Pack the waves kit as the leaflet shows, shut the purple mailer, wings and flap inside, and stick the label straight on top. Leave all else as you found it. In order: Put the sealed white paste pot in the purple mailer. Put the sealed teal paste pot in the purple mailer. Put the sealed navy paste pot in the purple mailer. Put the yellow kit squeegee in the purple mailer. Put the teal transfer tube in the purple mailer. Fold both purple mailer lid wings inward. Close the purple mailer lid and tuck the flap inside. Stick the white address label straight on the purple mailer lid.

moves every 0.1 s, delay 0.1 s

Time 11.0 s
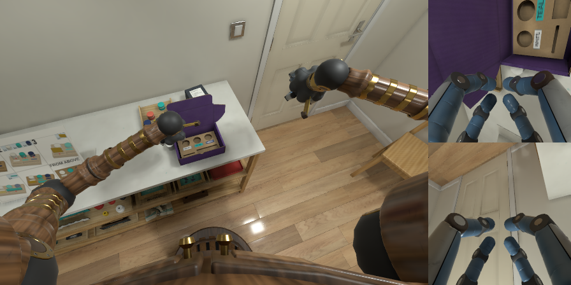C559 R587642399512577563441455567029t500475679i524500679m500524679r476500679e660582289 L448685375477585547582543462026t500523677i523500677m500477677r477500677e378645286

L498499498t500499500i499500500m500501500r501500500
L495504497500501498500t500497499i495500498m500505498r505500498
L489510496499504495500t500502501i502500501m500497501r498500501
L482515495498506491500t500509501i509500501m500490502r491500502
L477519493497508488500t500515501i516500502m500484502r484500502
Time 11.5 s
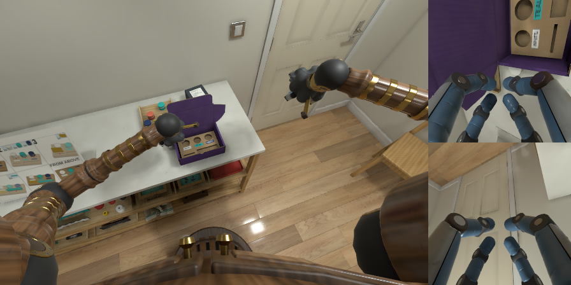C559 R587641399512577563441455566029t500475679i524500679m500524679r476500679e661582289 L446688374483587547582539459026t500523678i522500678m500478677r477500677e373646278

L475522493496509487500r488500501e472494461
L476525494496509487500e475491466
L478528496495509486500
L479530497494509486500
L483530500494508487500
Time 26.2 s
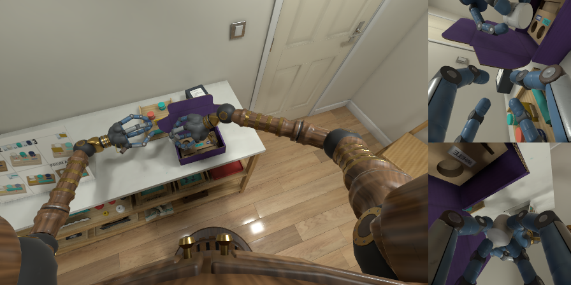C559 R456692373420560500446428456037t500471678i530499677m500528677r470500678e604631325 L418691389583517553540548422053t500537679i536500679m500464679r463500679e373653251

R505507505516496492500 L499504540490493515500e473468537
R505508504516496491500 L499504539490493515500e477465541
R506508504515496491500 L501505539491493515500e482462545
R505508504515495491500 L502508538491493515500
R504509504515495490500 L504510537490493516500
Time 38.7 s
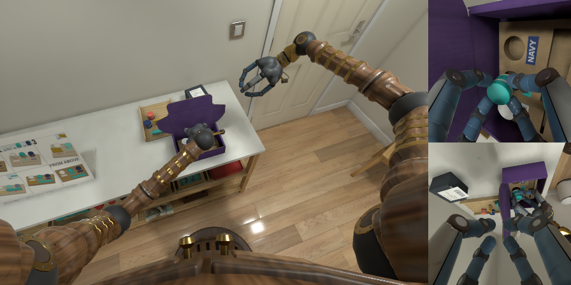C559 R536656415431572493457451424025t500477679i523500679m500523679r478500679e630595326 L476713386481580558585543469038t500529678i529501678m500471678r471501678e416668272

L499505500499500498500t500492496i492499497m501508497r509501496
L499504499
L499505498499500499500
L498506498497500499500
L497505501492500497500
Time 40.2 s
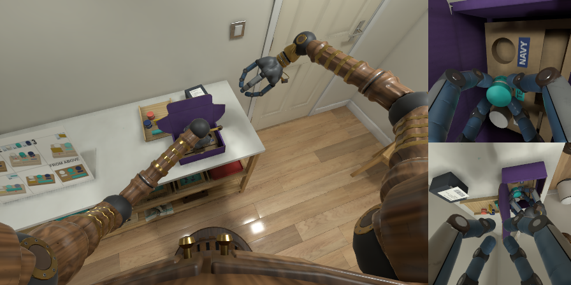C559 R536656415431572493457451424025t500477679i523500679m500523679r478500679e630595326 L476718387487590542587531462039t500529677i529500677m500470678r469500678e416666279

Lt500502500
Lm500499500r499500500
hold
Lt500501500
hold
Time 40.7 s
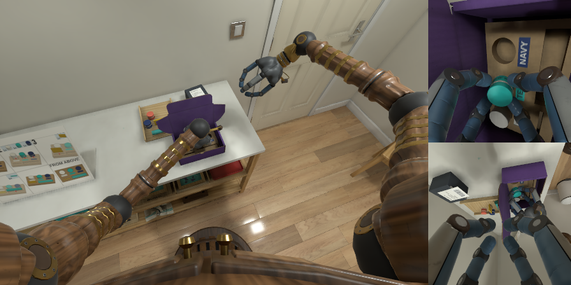C559 R536656415431572493457451424025t500477679i523500679m500523679r478500679e631595326 L476718388487590542587531462042t500531677i531500677m500469678r468500678e416666279

Lt500502500
hold
Lt500501501
hold
hold
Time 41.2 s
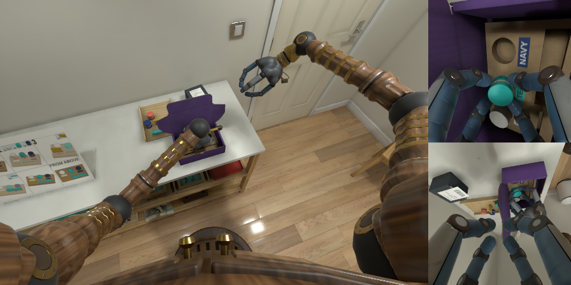C559 R536656415431572493457451424025t500477679i523500679m500523679r478500679e631595326 L476718388487590542587531462043t500532677i531500677m500469678r468500678e416666279

L498498499
L498497500
L498496501
L498496501t500499500
L498496500
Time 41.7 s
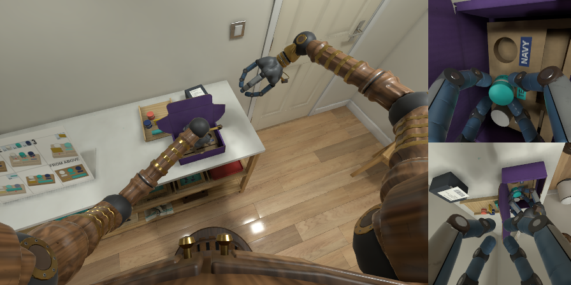C559 R536656415431572493457451424025t500477679i523500679m500523679r478500679e631595326 L476717388487590542587530462044t500532678i531500677m500469678r467500678e416665280

L498496500t500499499
L498496500t500499499
Lr501500500e497496506
L500498498
L500498497i501500500m500498500
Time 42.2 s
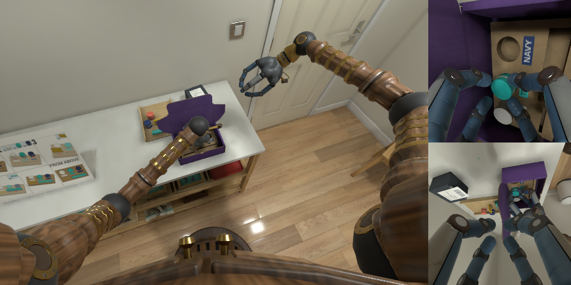C559 R536656415431572493457451424025t500477679i523500679m500523679r478500679e631595326 L475715388487590542587531462043t500531677i531500677m500469678r468500678e415665281

L500498497t500501501i502500501r499500500
Lt500502501i503500501
Lt500502501m500498501r498500501
Lt500502501i502500501
hold
L498492498501499499500r499500500
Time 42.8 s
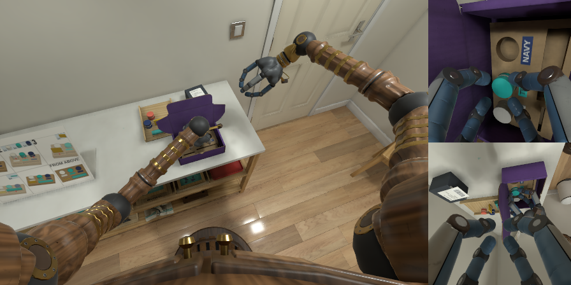C559 R536656415431572493457451424025t500477679i523500679m500523679r478500679e631595326 L476715388487590542587531462048t500534679i534500679m500466679r466500679e415665281

L497482496502498498500
L491472490503494496500
L484466482504490493500t500501500i501500500m500499500r499500500e500509477
L478464478505487491500e503512468
L474464477505486490500e510513465
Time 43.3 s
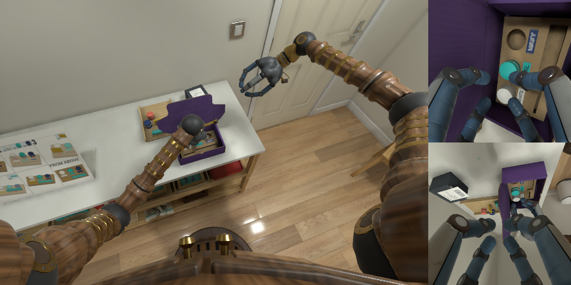C559 R536656415431572493457451424025t500477679i523500679m500523679r478500679e630595326 L471702383490588546593524473049t500534679i534500679m500465679r465500679e415668273

L470465479504486490500e514512466
R499499499 L466466481504485491500e517509471
L464467484503485492500e515506479
L460469487502485492500e508503489
L457472492501485492500e493499501
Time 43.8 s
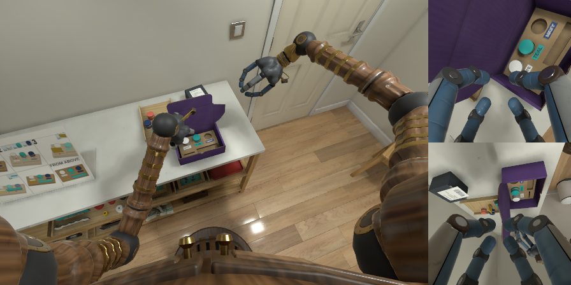C559 R536656415431572493457451424025t500477679i523500679m500523679r478500679e630596327 L454682374494586551600507501050t500535679i535500679m500465679r465500679e425674255

L454474497500485493500e477495511
L453477504500485494500e464491521
L453481510499485494500e458487526
L454486517498485495500e457483531
L456492524497485496500e461481533
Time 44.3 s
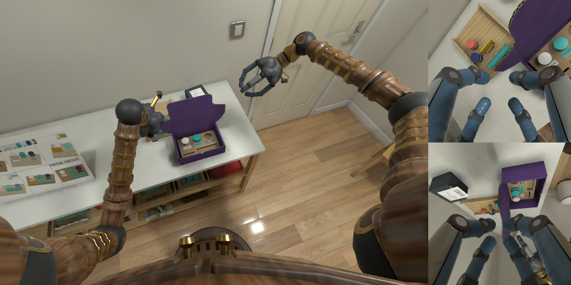C559 R536656415431572493457451424025t500477679i523500679m500523679r478500679e631595327 L427669378490587548595493532050t500535679i535500679m500465679r465500679e410669263

L460501529497485498500e469480534
L464509532496484499500e476481532
L470520533496484500500e485482531
L477529533496485501500e492484529
L484536530495484503500e498486529
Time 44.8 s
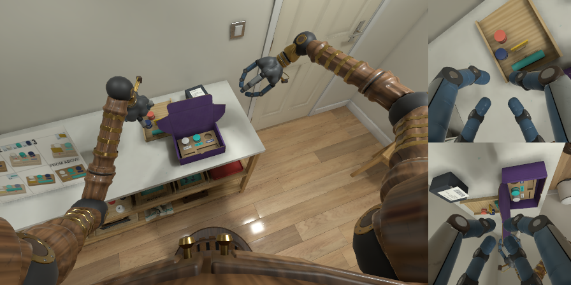C559 R536656415431572493457451424025t500477679i523500679m500523679r478500679e631595326 L409677395479591535580496559050t500535679i535500679m500465679r465500679e398659280

L488539527495484504500e503486531
L493542526495485505500e507486532
L495542524496485506500e510484534
L498540522496486506500
L498536519497487506500
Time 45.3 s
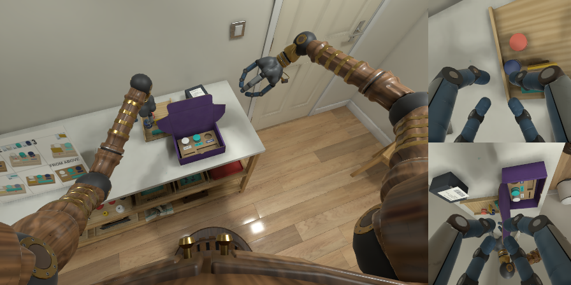C559 R536656415431572493457451424025t500477679i523500679m500523679r478500679e631595326 L404697408464592518561508579050t500535679i535500679m500465679r465500679e401653294

L500528514498491505500
L500520509499494504500
L500511504500497502500
hold
L499501498
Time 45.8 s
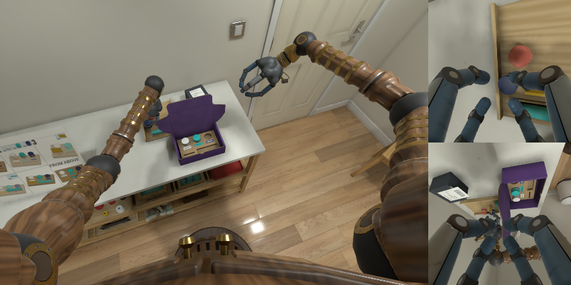C559 R536656415431572493457451424025t500477679i523500679m500523679r478500679e631595326 L404708415456589509548515586050t500535679i535500679m500465679r465500679e408646307

L499501498500500500500
hold
hold
L499504498
L498510497
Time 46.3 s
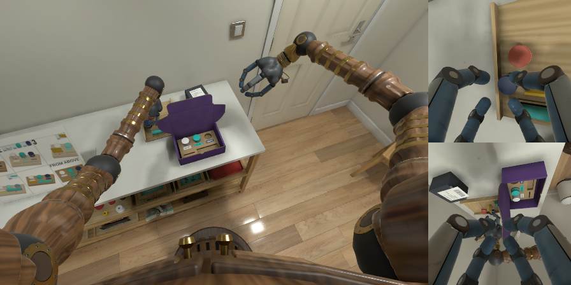C559 R536656415431572493457451424025t500477679i523500679m500523679r478500679e631595326 L404709415456589508548516586050t500535679i535500679m500465679r465500679e408646307

L498516497
L498520498e503498504
L498520498
L499515498
L500508498
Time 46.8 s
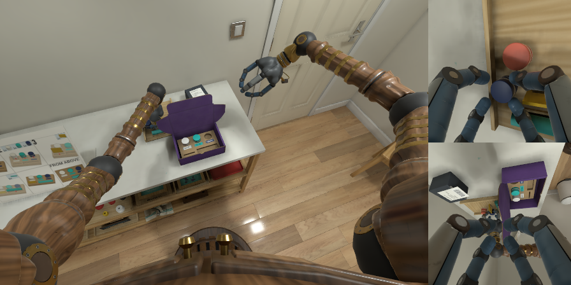C559 R536656415431572493457451424025t500477679i523500679m500523679r478500679e631595326 L404719414456589508548516586050t500535679i535500679m500465679r465500679e410647307

hold
L499499499500499500500
Lt500496500i495500500m500505500r504500500
Lt500490500i490500500m500511500r509500500
Lt500498499i497500499m500503499r503500499
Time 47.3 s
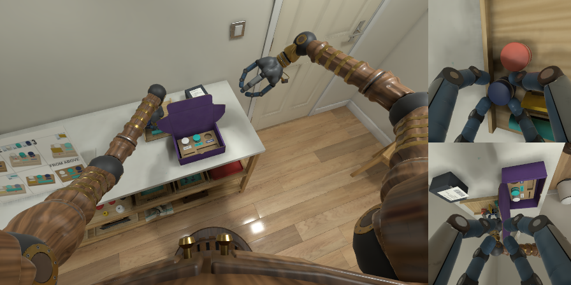C559 R536656415431572493457451424025t500477679i523500679m500523679r478500679e631595326 L403720414456589508547516587046t500533679i533500679m500467679r467500679e410647307

Lt500496498i493500497m500507497r507500497
L499500498t500494497i489501494m500509495r511501495
Lt500493497i488500495m500510495r511500495
hold
Lm500508496
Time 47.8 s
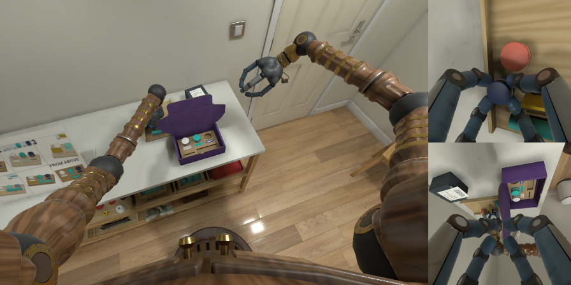C559 R536656415431572493457451424025t500477679i523500679m500523679r478500679e631595326 L404720414456589508547516587037t500529678i530500678m500473677r470500678e410647307

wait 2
L499487499
L499475498500501500500
L497465493500507497500e485501492
L494460485500512495500e478507482
L490461474500515494500e478513470
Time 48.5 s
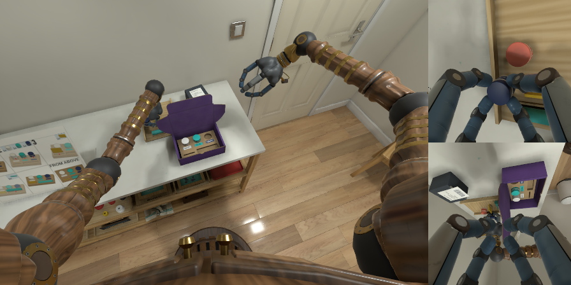C559 R536656414431572492457451424025t500477679i523500679m500523679r478500679e631595325 L403708412459591511554514583037t500529678i529500678m500473677r470500678e403649301

L488467464500516494500e482518462
L490474456501516495500e487521455
L494479451501517495500e494523452
L498482449500517496500e503523452
L503483450501517496500e511521454
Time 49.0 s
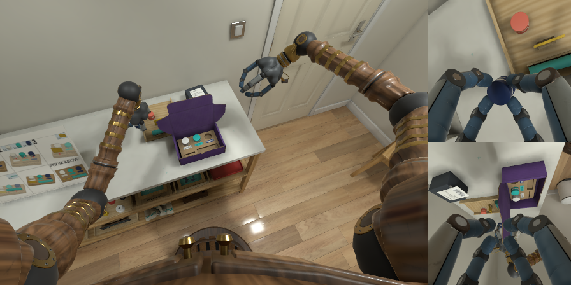C559 R536656415431572493457451424025t500477679i523500679m500523679r478500679e631595326 L400692392474593525578505562037t500529678i529500678m500473677r470500678e400662274

L512484452501516497500e520520458
L521486456501516498500e528518464
L533490466502516499500e532516472
L542493475502515500500e535513479
L548498485502515501500m500507497e536509486
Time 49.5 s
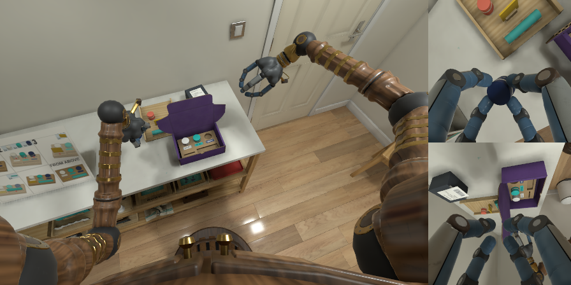C559 R536656415431572493457451424025t500477679i523500679m500523679r478500679e631596327 L409685372487593535593499537037t500529678i529500678m500473677r470500678e413672256

L551501494503516502500e534506490
L552504499503516502500e531505492
L552505502503515503500e528503494
L552506505504515503500e523501495
L551507508505515504500e514501497
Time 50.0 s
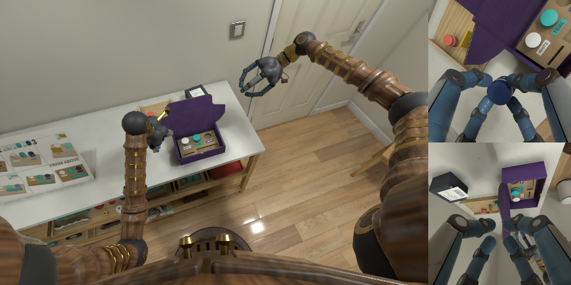C559 R536656415431572493457451424025t500477679i523500679m500523679r478500679e630595327 L437685369495590543600502508037t500529678i529500678m500473677r470500678e434676249

L549508509505515505500e499500502
L549509510505515506500e479499510
L547510513505514506500e465496520
L547511514505514506500e464493529
L546513516505515506500e470491534
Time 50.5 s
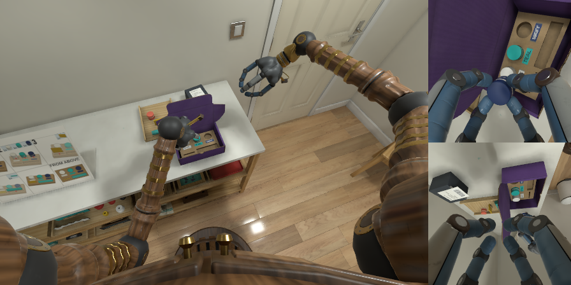C559 R536656415431572493457451424025t500477679i523500679m500523679r478500679e630595327 L468691377498585552597515479037t500529678i529500678m500473677r470500678e427674256

L544516519505515506500e478489537
L540520522504512506500e485488538
L533524523504509504500e492488535
L520528521502506502500e496492524
L507530517e499496514
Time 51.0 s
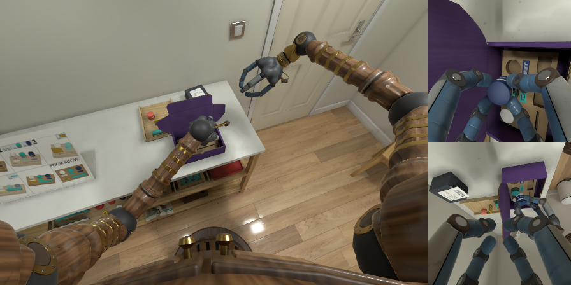C559 R536656415431572493457451424025t500477679i523500679m500523679r478500679e630595326 L489701387500582558588528461037t500529678i529500678m500473677r470500678e421669272

L500526510e499499504
L498519503e499500498
L497510500e499500498
L498503499501500499500e499500500
hold
